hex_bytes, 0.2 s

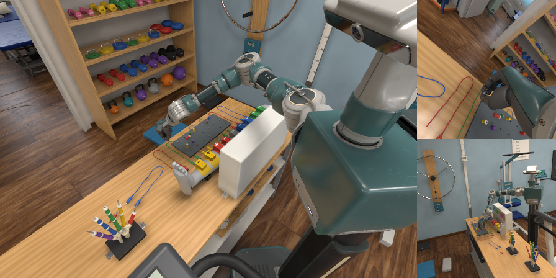R -208 691 746, 3 100 3, -81 1 58, 3, tips 15 38 124, 21 56 125, 4 58 125, -13 52 121, -28 54 109. Base. Camera 1577, 0 68 73, 100 1 0

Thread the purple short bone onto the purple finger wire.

9D57756CD8107BA76DFFF800800800800800800800800800800800800800800800800800800
